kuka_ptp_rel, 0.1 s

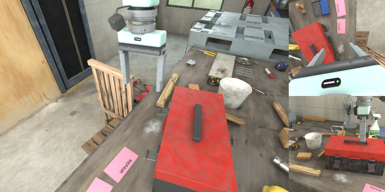R joints -22 30 9 0 3 -29 -1, 814 124 1178, 8 6 -100, 9 -99 -5, 93. Torso joints 526. Camera 1132 303 1436, -67 -36 -65, -48 88 1

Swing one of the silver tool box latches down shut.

PTP_REL {A1 -0.60, A2 -0.44, A3 1.21, A4 -0.18, A5 3.16, A6 1.49, A7 -4.85}
GRIP(53.1)
